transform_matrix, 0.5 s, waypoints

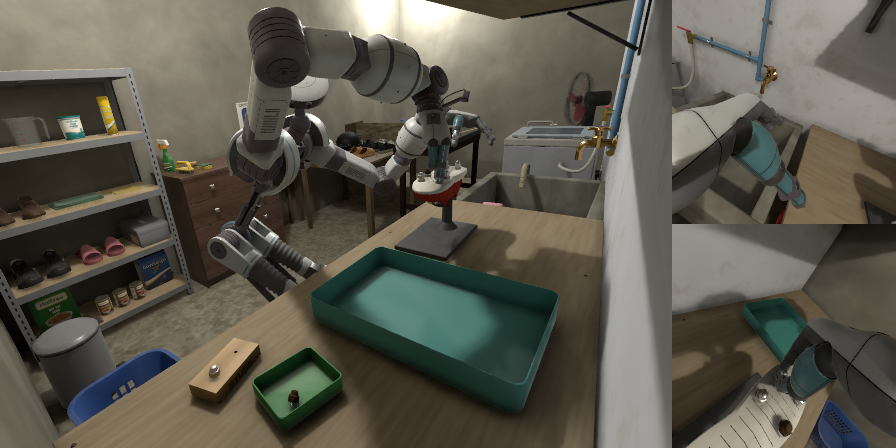R 664 -302 222, 3 1 -100, 3 -100 -1, 2, tips 20 42 153, 24 75 154, 9 55 79. L 796 209 222, 19 -71 -68, -97 -24 -3, 119, tips 21 13 152, 30 -130 154, 6 -130 154. Camera 648 -1241 467, -27 89 -37, 96 25 -8
right matrix: 0.999 0.032 0.030 0.664 0.032 -0.999 0.012 -0.302 0.030 -0.011 -0.999 0.222; gripper: 0.002; thumb: 0.020 0.042 0.153; index: 0.024 0.075 0.154; middle: 0.009 0.055 0.079
left matrix: 0.138 -0.971 0.193 0.796 -0.666 -0.235 -0.707 0.209 0.733 -0.031 -0.680 0.222; gripper: 0.119; thumb: 0.021 0.013 0.152; index: 0.030 -0.130 0.154; middle: 0.006 -0.130 0.154

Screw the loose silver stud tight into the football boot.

right matrix: 0.993 0.113 0.013 0.664 0.113 -0.994 0.002 -0.302 0.013 -0.001 -1.000 0.221; gripper: 0.005; thumb: 0.021 0.040 0.153; index: 0.024 0.077 0.154
left matrix: 0.137 -0.972 0.193 0.797 -0.666 -0.234 -0.708 0.208 0.733 -0.031 -0.679 0.222
